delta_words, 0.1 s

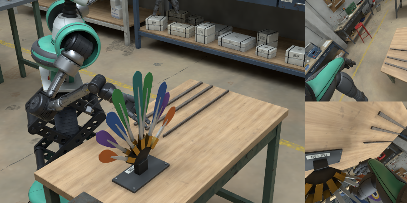R -74 853 1415, 64 23 -73, 47 64 61, 40, tips 15 19 124, 23 73 126, 6 74 125, -9 41 61, -21 38 56. L 37 664 2137, 0 100 0, -96 0 -29, 96, tips 15 12 123, 21 -106 124, 4 -106 125, -13 -107 122, -28 -104 102. Base. Camera 1015, -2 48 88, 100 4 0

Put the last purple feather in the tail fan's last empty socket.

R left 19 up 16 away 20 tipaway 0 open 2t500499500i500501500m500502500r499500501l500500501 L right 0 B500500500
